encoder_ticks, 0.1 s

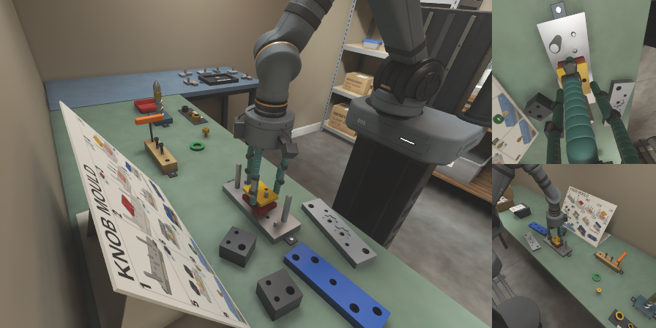R joints -24 42 31 121 -8 33 33, 506 -36 882, 0 0 -100, -87 -50 0, 65. Torso joints 762. Base. Camera 833 315 1266, -52 -66 -55, -81 58 7
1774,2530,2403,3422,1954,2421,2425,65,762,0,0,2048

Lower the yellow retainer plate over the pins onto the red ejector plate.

1772,2533,2414,3424,1959,2405,2428,55,762,0,0,2048
